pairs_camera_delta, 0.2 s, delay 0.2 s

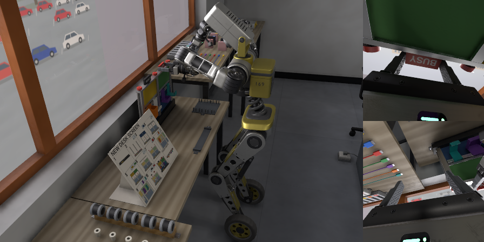R 73 -440 2175, -37 72 58, -39 45 -80, 102. L -119 -340 2056, -95 -13 29, -32 48 -82, 79. Base. Camera 1055, -4 -87 -50

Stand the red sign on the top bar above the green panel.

R: position x=-1 y=+0 z=+0 | L: position x=+0 y=+2 z=+1 grip=+23
